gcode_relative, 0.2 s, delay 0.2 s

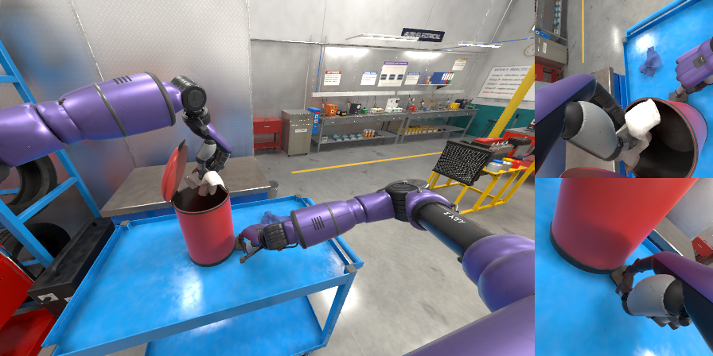R 718 -121 960, 5 3 -100, 98 20 6, 0, tips 57 136 165, 50 193 212, 9 70 112, -17 65 103, -38 66 96. L 854 41 1385, 7 43 -90, -55 77 32, 3, tips 27 -63 217, 36 -94 219, 6 -91 219, -22 -88 213, -48 -91 191. Camera 122 -25 1754, 84 -24 -49, -27 -96 0

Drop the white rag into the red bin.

T2 G91 G1 X-0.1 Y0.3 Z-0.6 A0.0 B0.0 C0.0 S0.0
T2 M100 (thumb) -1.3 16.1 5.0
T2 M100 (index) 1.2 -14.4 4.0
T2 M100 (middle) 0.1 -12.8 2.4
T2 M100 (ring) -0.6 -8.2 -0.3
T2 M100 (little) -1.0 -8.4 0.0
